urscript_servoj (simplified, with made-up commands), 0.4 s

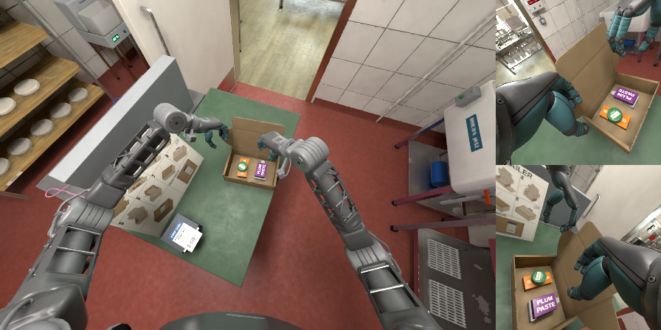R joints 24 20 -32 114 31 -75 3, 524 -40 1104, 12 10 -99, 76 63 16, 35, tips 15 21 125, 21 71 125, 4 71 125, -13 71 122. L joints 40 39 -40 96 67 -67 -2, 571 149 1085, -13 -17 -98, -77 64 -1, 40, tips 15 -19 125, 21 -76 126, 4 -73 126, -13 -74 121. Torso joints 521. Base. Head 5 66. Camera 219 5 1662, 41 3 -91, 8 -100 0
right: servoj([0.4236, 0.3471, -0.5603, 1.9823, 0.5452, -1.3007, 0.0588])
right: rq_move(162)
right: set_thumb([0.015, 0.021, 0.125])
right: set_index([0.021, 0.071, 0.125])
right: set_middle([0.004, 0.071, 0.125])
right: set_ring([-0.013, 0.071, 0.122])
left: servoj([0.6923, 0.6790, -0.6927, 1.6674, 1.1692, -1.1706, -0.0304])
left: rq_move(147)
left: set_thumb([0.015, -0.019, 0.125])
left: set_index([0.021, -0.076, 0.126])
left: set_middle([0.004, -0.073, 0.126])
left: set_ring([-0.013, -0.074, 0.121])
set_torso([0.521])
set_base([0.000, 0.000, 0.0000])
set_head([0.0810, 1.1516])

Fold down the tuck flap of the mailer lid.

right: servoj([0.6015, 0.1854, -0.6628, 1.9343, 0.0986, -1.4908, 0.6421])
right: rq_move(176)
right: set_thumb([0.015, 0.023, 0.125])
right: set_index([0.021, 0.069, 0.125])
right: set_middle([0.004, 0.069, 0.125])
right: set_ring([-0.013, 0.069, 0.122])
left: servoj([0.7584, 0.6203, -0.6728, 1.5903, 1.0435, -1.2032, 0.2981])
left: rq_move(183)
left: set_thumb([0.016, -0.028, 0.123])
left: set_index([0.020, -0.067, 0.124])
left: set_middle([0.004, -0.069, 0.125])
left: set_ring([-0.013, -0.072, 0.121])
set_torso([0.523])
set_base([0.000, 0.000, -0.0001])
